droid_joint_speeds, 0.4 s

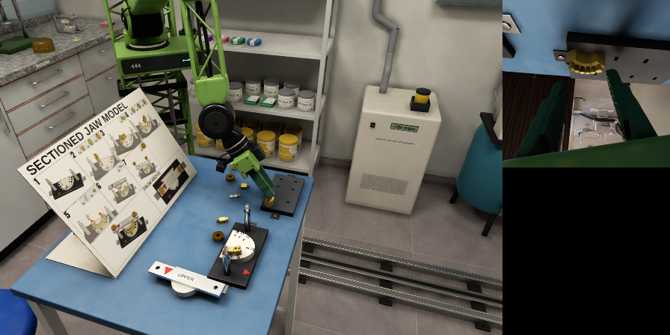R joints -6 56 108 114 28 4, 912 197 913, 37 47 -80, -91 37 -20, 47. Torso joints 816. Base. Camera 1601 -105 1513, -77 28 -57, 34 94 -1

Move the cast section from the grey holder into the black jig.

[-0.06, -0.03, -0.12, -0.87, -0.33, 0.30, 0.58, 0.000, 0.000, 0.000, 0.000]
